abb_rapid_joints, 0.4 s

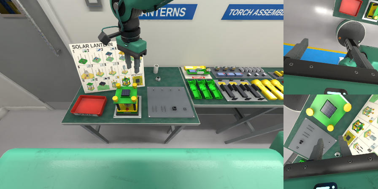R joints 146 3 -128 99 -31 64 102, 479 41 255, -1 0 -100, 66 76 0, 38. L joints 20 144 7 88 146 -115 5, 307 467 565, 0 0 -100, 0 -100 0, 110. Torso joints 529. Base. Head 0 52. Camera 128 2 513, 62 0 -79, 0 -100 0
T_ROB_R: MoveAbsJ [145.9,2.6,-128.0,99.3,-31.0,63.6,102.0], vmax, fine, tool0;
T_ROB_R: g_MoveTo 37.9;
T_ROB_L: MoveAbsJ [20.2,144.0,6.8,88.5,145.9,-115.3,5.1], vmax, fine, tool0;
T_ROB_L: g_MoveTo 110.0;
Set_torso [529.4];
Set_base [0.0,0.0,0.0];
Set_head [0.1,51.9];

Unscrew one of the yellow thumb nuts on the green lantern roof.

T_ROB_R: MoveAbsJ [145.5,1.1,-130.9,103.5,-31.1,57.2,130.2], vmax, fine, tool0;
T_ROB_L: MoveAbsJ [20.2,144.0,6.8,88.5,145.9,-115.3,5.2], vmax, fine, tool0;
Set_base [0.0,0.1,0.0];
